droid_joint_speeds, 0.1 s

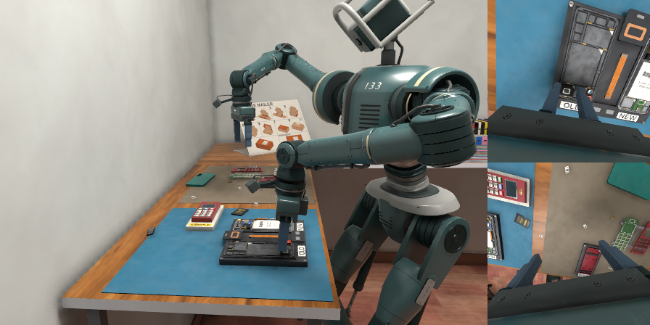R joints -19 121 20 122 -66 73 -141, 362 -324 199, 1 0 -100, 0 -100 0, 110. L joints 87 47 -102 113 -103 72 -137, 434 169 46, 12 -6 -99, -42 -91 0, 31. Torso joints 377. Base. Camera 756 898 429, -30 -92 -23, -95 32 -4

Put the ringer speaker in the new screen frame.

[0.00, 0.00, 0.00, 0.00, 0.00, 0.00, 0.00, 0.00, -0.05, -0.01, -0.02, -0.03, -0.05, -0.05, -0.05, 0.72, 0.000, 0.000, 0.000, 0.00]
